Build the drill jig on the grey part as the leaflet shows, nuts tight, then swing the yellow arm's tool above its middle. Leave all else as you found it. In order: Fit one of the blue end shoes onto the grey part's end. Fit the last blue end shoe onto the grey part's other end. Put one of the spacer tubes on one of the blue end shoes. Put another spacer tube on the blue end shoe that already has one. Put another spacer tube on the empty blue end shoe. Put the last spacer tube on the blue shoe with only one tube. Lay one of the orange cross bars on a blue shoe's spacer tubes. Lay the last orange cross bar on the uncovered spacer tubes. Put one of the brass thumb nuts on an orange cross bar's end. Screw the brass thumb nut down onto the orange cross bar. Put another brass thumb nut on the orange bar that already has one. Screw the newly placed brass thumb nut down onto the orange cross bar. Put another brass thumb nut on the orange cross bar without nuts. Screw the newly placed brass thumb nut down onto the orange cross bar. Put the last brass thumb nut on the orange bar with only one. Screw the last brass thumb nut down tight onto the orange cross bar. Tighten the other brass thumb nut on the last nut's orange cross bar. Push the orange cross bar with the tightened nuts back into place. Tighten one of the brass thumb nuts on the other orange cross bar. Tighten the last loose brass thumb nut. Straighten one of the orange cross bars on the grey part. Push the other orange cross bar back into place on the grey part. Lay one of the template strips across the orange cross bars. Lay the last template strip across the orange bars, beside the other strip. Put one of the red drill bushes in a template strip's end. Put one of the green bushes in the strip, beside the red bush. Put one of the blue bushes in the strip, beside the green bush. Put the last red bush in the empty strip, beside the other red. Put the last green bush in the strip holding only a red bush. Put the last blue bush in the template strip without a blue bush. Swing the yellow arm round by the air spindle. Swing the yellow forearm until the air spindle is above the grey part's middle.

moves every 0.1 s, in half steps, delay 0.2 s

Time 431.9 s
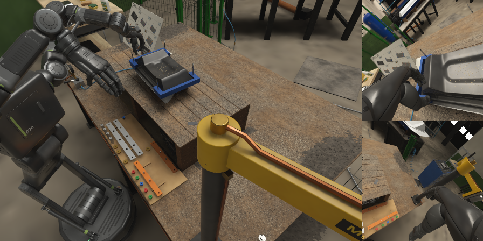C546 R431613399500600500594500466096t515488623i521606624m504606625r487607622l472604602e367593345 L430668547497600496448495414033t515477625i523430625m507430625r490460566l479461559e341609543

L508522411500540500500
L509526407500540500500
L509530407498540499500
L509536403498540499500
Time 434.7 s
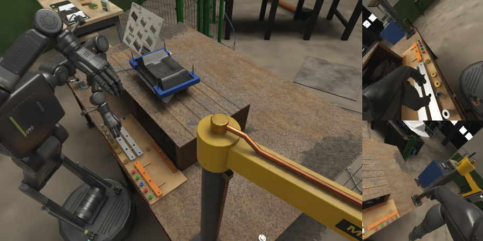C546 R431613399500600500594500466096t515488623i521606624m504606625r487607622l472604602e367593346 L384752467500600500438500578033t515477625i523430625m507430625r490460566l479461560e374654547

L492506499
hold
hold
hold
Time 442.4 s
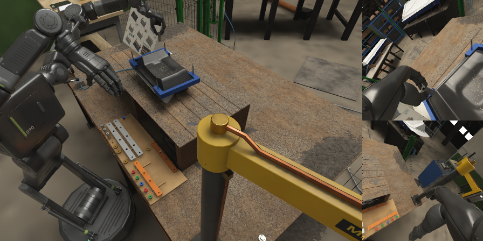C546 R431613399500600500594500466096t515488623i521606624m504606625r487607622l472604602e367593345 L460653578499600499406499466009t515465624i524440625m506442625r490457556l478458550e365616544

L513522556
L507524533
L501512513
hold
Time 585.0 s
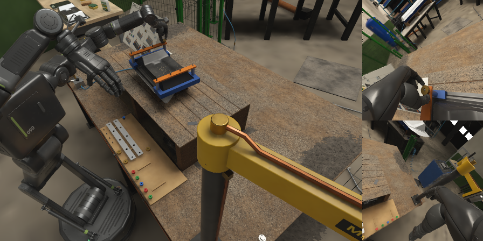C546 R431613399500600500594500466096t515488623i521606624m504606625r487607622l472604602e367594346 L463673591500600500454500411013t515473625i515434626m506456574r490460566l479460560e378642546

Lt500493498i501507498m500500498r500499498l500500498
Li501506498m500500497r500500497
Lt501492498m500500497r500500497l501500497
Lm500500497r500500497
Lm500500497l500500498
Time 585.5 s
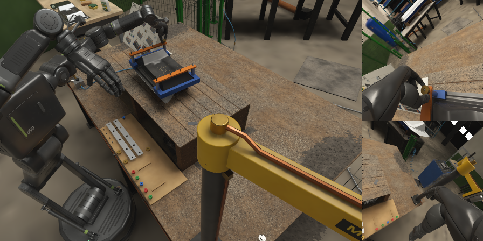C546 R431613399499600500594500466096t515488623i521606624m504606625r487607622l472604602e367594346 L463673591500600500454500411011t515472625i515436626m506456571r490460563l479460557e378642546

hold
Lm500500498r500499498l500499498
hold
hold
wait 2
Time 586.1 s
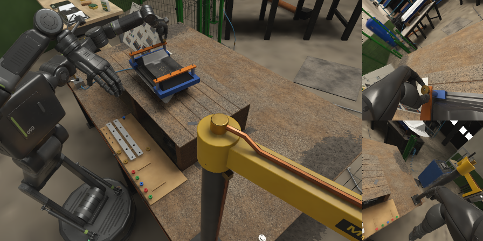C546 R431613399500600500594500466096t515488623i521606624m504606625r487607622l472604602e367594346 L463673591500600500454500411012t515472624i515436625m506456568r490459560l478459554e378642546

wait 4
Lt500498499i500502499m500500501r500500501l500500501
Lt500504500i500496500m500500502r500500502l500500502
Lt500504500i500495500m500500503r500500503
Lt501503500m500500503l500500502
Li499498500m500500503r500500502
Lt502501500r500500502l501501502
Lt501499500i499501500
Lt501497500i500504500m500499501r500500502
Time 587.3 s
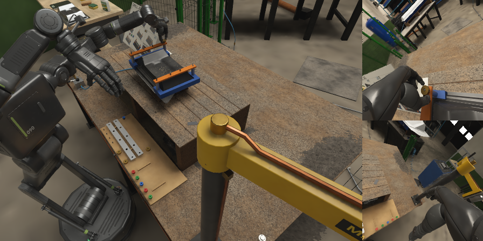C546 R431613399500600500594500466096t515488623i521606624m504606625r487607622l472604602e367594346 L463673591500600500454500411018t516476624i515431626m506456572r490459564l479460558e378642546

Lt500493499i501508499m500499502l500500501
Lt500491499i501510499
Lt498492499
Li501507499
Lt497493499i503507498
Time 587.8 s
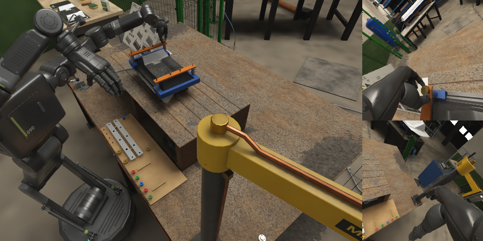C546 R431613399500600500594500466096t515488623i521606624m504606625r487607622l472604602e367594346 L463673591500600500454500411012t517472624i515436626m506455574r490459565l479460559e378642546

Lt495493499i504507498r500500501
Lt494492499i506508498l500500501
Lt494490498i506509498
Lt494489498i505509498m500500501
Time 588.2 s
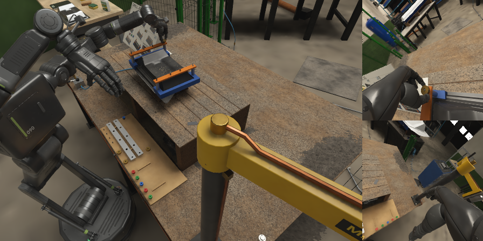C546 R431613399500600500594500466096t515488623i521606624m504606625r487607622l472604602e367594346 L463673591500600500454500411011t513472625i518436626m506455574r490459566l479460559e378642546

Lt496489499i503510498
Lt498490499
Lt497497500i503503500
Lt495500500i504500500
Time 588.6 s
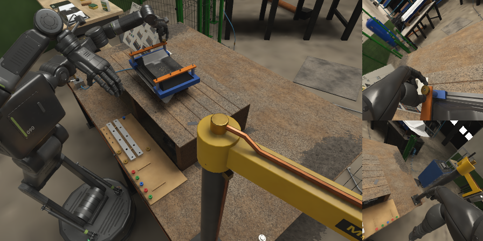C546 R431613399500600500594500466096t515488623i521606624m504606625r487607622l472604602e367594346 L463673591500600500454500411005t503468625i527440626m506455575r490459566l478460560e378642546

Lt496502500i504498500
Lt500505500i499495500
Lt508508500i493492500
Lt514508500i486493500
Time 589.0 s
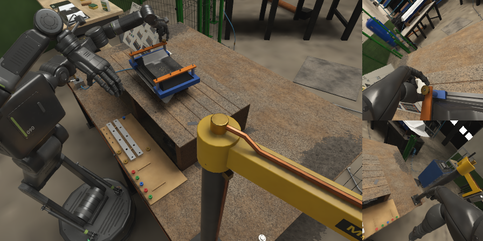C546 R431613399500600500594500466096t515488623i521606624m504606625r487607622l472604602e367594346 L463673591500600500454500411006t498468625i532440626m506455575r490459566l478460560e378642546

Lt515506500i486495500
Lt510500499i492500499
Lt504495499i497505499
Lt501491499i500509499
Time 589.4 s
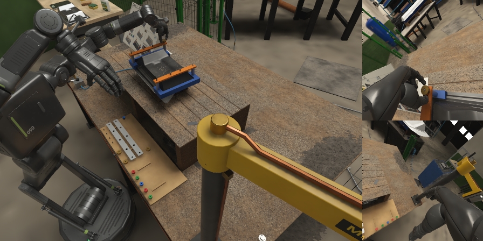C546 R431613399500600500594500466096t515488623i521606624m504606625r487607622l472604602e367594345 L463673591500600500454500411018t514476625i516431626m506455575r490459566l478460560e378642546

Lt499492499i501509499
Lt498493499
Lt497493499i502507499
Lt496493499i503507499
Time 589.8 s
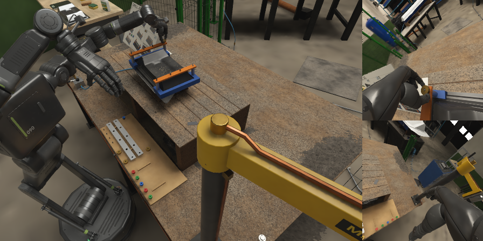C546 R431613399500600500594500466096t515488623i521606624m504606625r487607622l472604602e367594345 L463673591500600500454500411012t516472625i515436626m506455575r490459566l478460560e378642546

Lt495492498i505507498
Lt494491499i506508498
Lt494490499i506509498
Lt495489499i504510498
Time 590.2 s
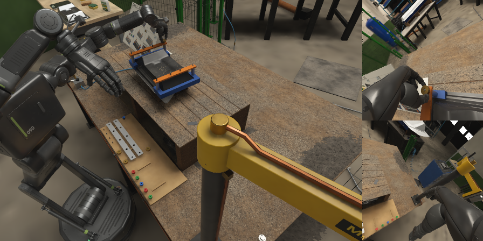C546 R431613399500600500594500466096t515488623i521606624m504606625r487607622l472604602e367594346 L463673591500600500454500411011t511472625i520436626m506455575r490459566l478460560e378642546

Lt497489499i502510498
Lt496496500i503503500
Lt496499500i503501500
Lt495502499i504498499
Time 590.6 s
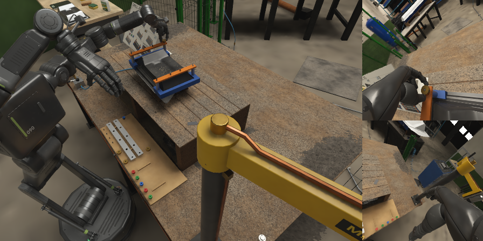C546 R431613399500600500594500466096t515488623i521606624m504606625r487607622l472604602e367594346 L463673591500600500454500411004t502467625i528441626m506455575r490459566l478460560e378642546

L497498497t498503499i501497499
Lt505507500i496493500
Lt513509500i489492500
Lt516507500i485494500
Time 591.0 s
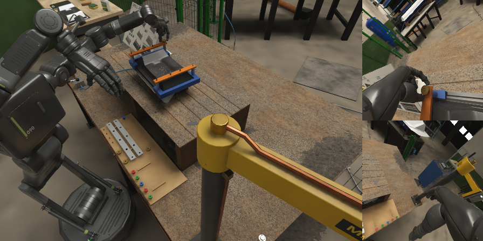C546 R431613399500600500594500466096t515488623i521606624m504606625r487607622l472604602e367594346 L463673591500600500454500411007t498468624i531439625m506455575r490459566l478460560e378642546

Lt512503499i489498500
Lt506497499i495503500
Lt502493499i499508499
Lt501491499i501510499
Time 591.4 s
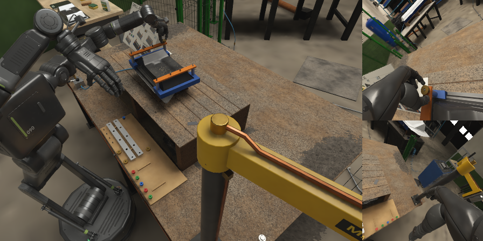C546 R431613399500600500594500466096t515488623i521606624m504606625r487607622l472604602e367594345 L463673591500600500454500411017t515475624i515432625m506455575r490459566l478460560e378642546

Lt499493499
Lt498493499
Lt496493499i503507498
Lt495493499i505507498
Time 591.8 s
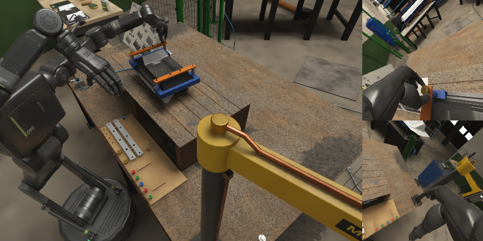C546 R431613399500600500594500466096t515488623i521606624m504606625r487607622l472604602e367594345 L463673591500600500454500411012t516472624i515436626m506455575r490459566l478460560e378642546

Lt494492499i506508498
Lt494490499i506509498
Lt495489499i505510498
Lt497489499i503510498
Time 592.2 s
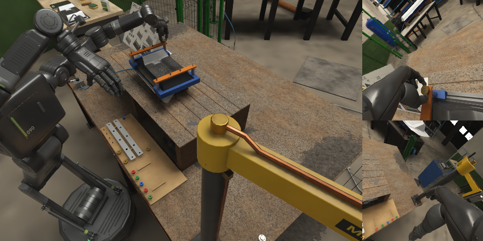C546 R431613399500600500594500466096t515488623i521606624m504606625r487607622l472604602e367594346 L463673591500600500454500411009t508471625i523438626m506455575r490459566l478460560e378642546

Lt498490499
Lt496498500i502501500
Lt495501500i504499500
Lt496503500i503498500
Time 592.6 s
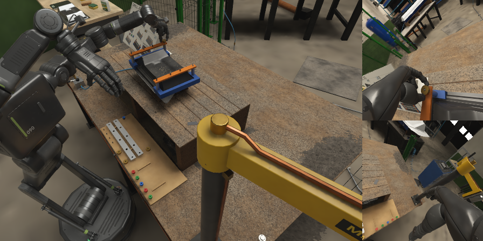C546 R431613399500600500594500466096t515488623i521606624m504606625r487607622l472604602e367594346 L463673591500600500454500411003t501466625i529441626m506455575r490459566l478460560e378642546

Lt502505500i499495500
Lt510507500i491492500
Lt515508499i485492500
Lt514506499i486495500
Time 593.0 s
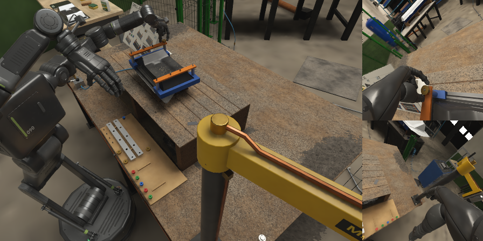C546 R431613399500600500594500466096t515488623i521606624m504606625r487607622l472604602e367594346 L463673591500600500454500411011t503471625i528436626m506455575r490459566l478460560e378642546

Lt509500499i493501499
Lt504494499i499507499
Lt501491499i501510499
Lt499492499i501508499
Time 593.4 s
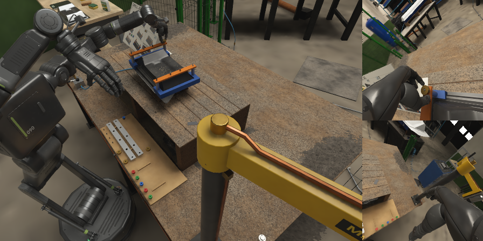C546 R431613399500600500594500466096t515488623i521606624m504606625r487607622l472604602e367594346 L463673591500600500454500411014t517474624i515434625m506455575r490459566l478460560e378642546

Lt498493499
Lt497493499i502507499
Lt496493499i504507499
Lt494492499i505508498
Lt493491499i505509498
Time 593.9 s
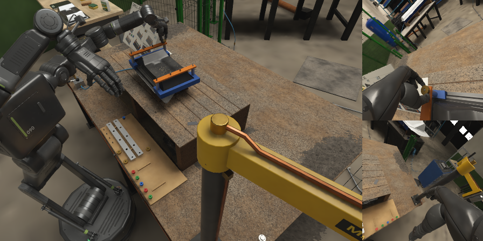C546 R431613399500600500594500466096t515488623i521606624m504606625r487607622l472604602e367594346 L463673591500600500454500411012t515472625i516436626m506455575r490459566l478460560e378642546

Lt494490499i505509498
Lt496489499i504510498
Lt498489499i502510498
Lt496497500i503503500
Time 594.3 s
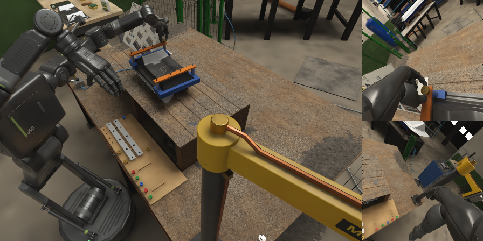C546 R431613399500600500594500466096t515488623i521606624m504606625r487607622l472604602e367594346 L463673591500600500454500411008t506469625i525439626m506455575r490459566l478460560e378642546

Lt496500500i504500500
Lt496502499i504498499
Lt499504499i500496499
Lt506507500i494493500
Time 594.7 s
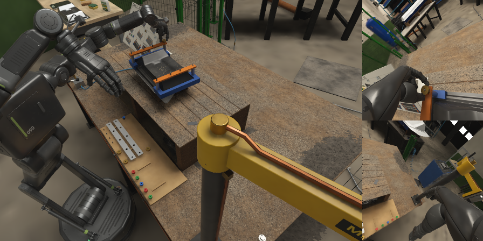C546 R431613399500600500594500466096t515488623i521606624m504606625r487607622l472604602e367594346 L463673591500600500454500411004t500467625i531441626m506455575r490459566l478460560e378642546

Lt513508500i487492500
Lt516506500i486494500
Lt511502500i490499500
Lt505496500i496504500
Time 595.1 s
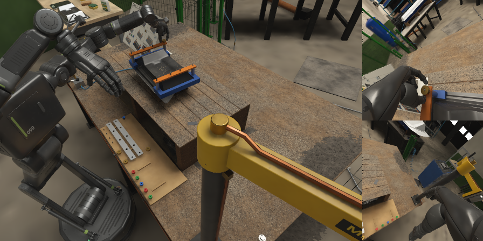C546 R431613399500600500594500466096t515488623i521606624m504606625r487607622l472604602e367594345 L463673591500600500454500411016t509474625i521433625m506455575r490459566l478460560e378642546

Lt502492499i500509499
Lt501491499i501509499
Lt498493499i501507499
Lt497493499
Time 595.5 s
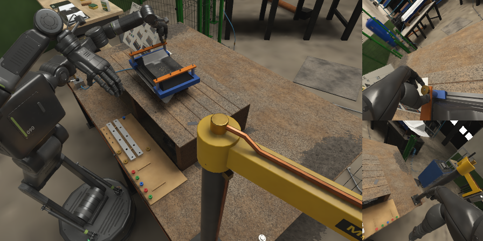C546 R431613399500600500594500466096t515488623i521606624m504606625r487607622l472604602e367594345 L463673591500600500454500411012t516472625i515436626m506455575r490459566l478460560e378642546

Lt496493498i503507498
Lt495492498i505507498
Lt494491498i506508498
Lt494490499i506509498
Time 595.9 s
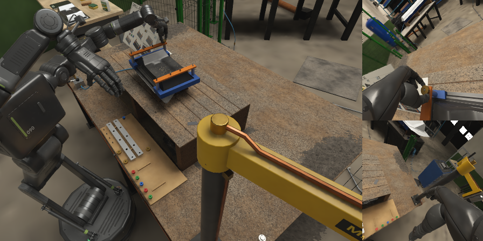C546 R431613399499600500594500466096t515488623i521606624m504606625r487607622l472604602e367594346 L463673591500600500454500411011t513472625i518436626m506455575r490459566l478460560e378642546

Lt495489499i505510498
Lt497489499i503510498
Lt499490499
Lt496498500i503501500
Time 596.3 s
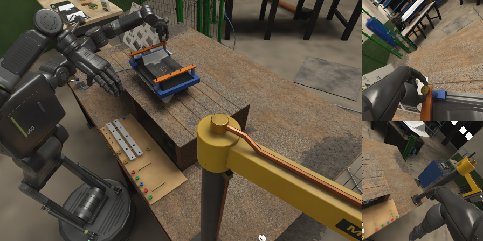C546 R431613399500600500594500466096t515488623i521606624m504606625r487607622l472604602e367594346 L463673591500600500454500411005t504468625i527440626m506455575r490459566l478460560e378642546

Lt495501500i504498500
Lt497503500i503497500
L497498497t503506500i497494500
Lt511508500i490492500
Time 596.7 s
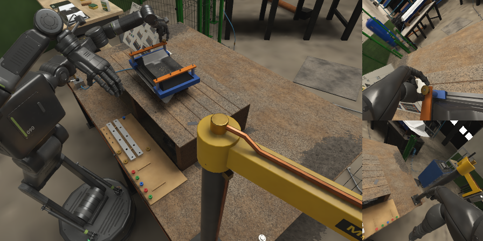C546 R431613399500600500594500466096t515488623i521606624m504606625r487607622l472604602e367594346 L463673591500600500454500411006t498468625i532440626m506455575r490459566l478460560e378642546

Lt516508499i485493500
Lt513504499i488497500
Lt507499499i493502500
Lt503493499i499507499
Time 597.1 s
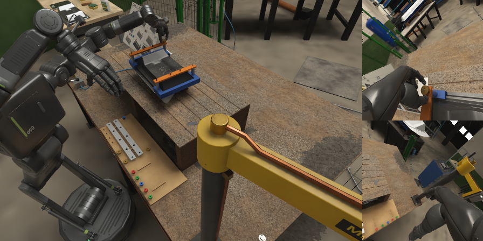C546 R431613399500600500594500466096t515488623i521606624m504606625r487607622l472604602e367594346 L463673591500600500454500411018t514476624i517431626m506455575r490459566l478460560e378642546

Lt501491499i501510499
Lt499493499
Lt498493499
Lt496493499i502507498
Lt495493499i504507498
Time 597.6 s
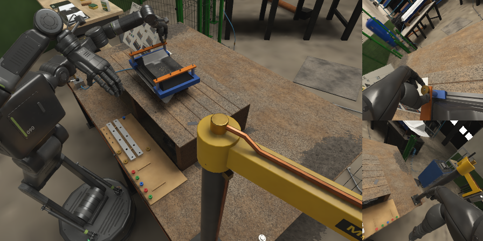C546 R431613399500600500594500466096t515488623i521606624m504606625r487607622l472604602e367594345 L463673591500600500454500411012t516472624i515436626m506455575r490459566l478460560e378642546

Lt494492499i506508498
Lt494491499i506509498
Lt495489499i505509498
Lt496489499i503510498
